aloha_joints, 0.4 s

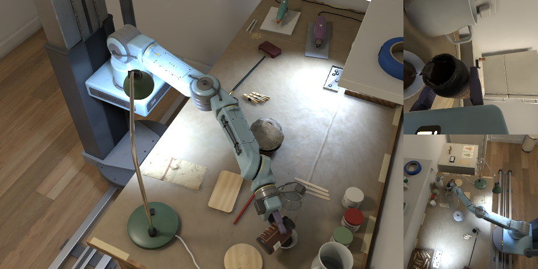R joints 9 90 -81 35 65 6 108, 850 -429 122, 70 -70 -18, 9 -15 98, 56. Torso joints 425. Base. Camera 908 -967 1100, -31 57 -76, 89 46 -2
[0.156, 1.574, -1.422, 0.606, 1.130, 0.108, 1.883, 0.77, 0.425, 0.000, 0.000, 0.000]

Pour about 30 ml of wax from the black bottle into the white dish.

[0.151, 1.579, -1.439, 0.610, 1.127, 0.108, 1.891, 0.69, 0.425, 0.000, 0.000, 0.000]
